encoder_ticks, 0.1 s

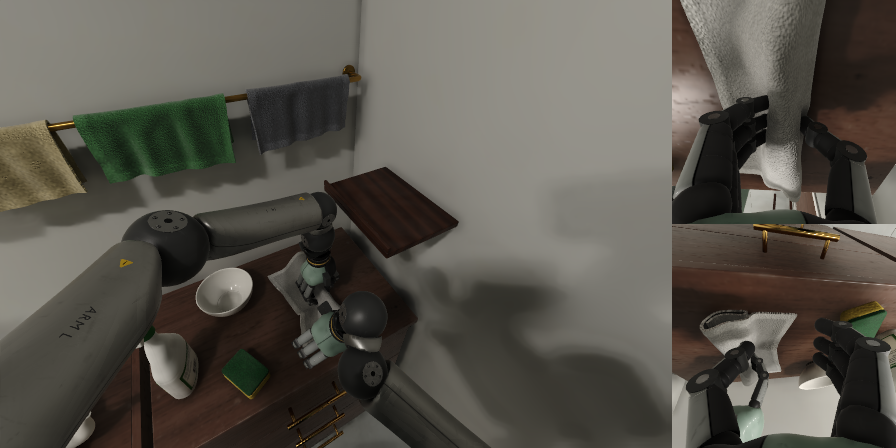R joints 5 9 -46 125 54 -101 -126, 429 -17 89, 30 30 -90, -54 84 10, 69, tips 0 -44 145, 23 43 146, 0 43 146, -23 43 147. L joints 84 -5 -111 54 -70 4 -98, 594 -28 37, 4 3 -100, 35 -94 -1, 29, tips 0 25 144, 23 -22 146, 0 -22 146, -23 -22 146. Torso joints 772. Base. Head -8 42. Camera 138 -13 706, 73 -10 -67, -14 -99 0
2108,2153,1530,3471,2666,898,618,69,0,-44,145,23,43,146,0,43,146,-23,43,147,3002,1986,790,2659,1249,2091,934,29,0,25,144,23,-22,146,0,-22,146,-23,-22,146,772,0,0,2048,1957,2525

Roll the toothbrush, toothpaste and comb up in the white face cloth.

2108,2154,1530,3471,2666,898,619,70,0,-44,145,23,43,146,0,43,146,-23,42,147,3014,2013,808,2706,1254,2078,950,14,0,20,143,23,-21,146,0,-20,146,-23,-20,146,773,0,0,2048,1957,2525
